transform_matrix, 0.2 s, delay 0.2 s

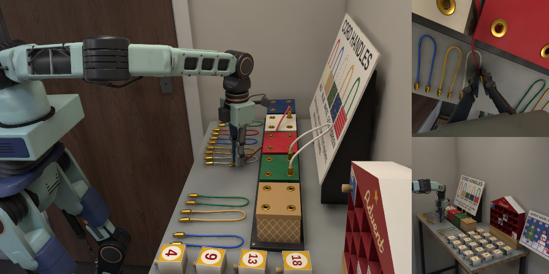R 580 118 25, -5 -3 -100, 60 -80 -1, 10. Base. Camera 725 -816 584, -22 86 -45, 98 19 -11
matrix: 0.802 0.595 -0.054 0.580 0.594 -0.804 -0.030 0.118 -0.061 -0.008 -0.998 0.025; gripper: 0.010
base: 0.000 0.000 0.000

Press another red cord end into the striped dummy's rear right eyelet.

matrix: 0.854 0.498 0.147 0.582 0.491 -0.867 0.084 0.128 0.170 0.000 -0.985 0.077; gripper: 0.000
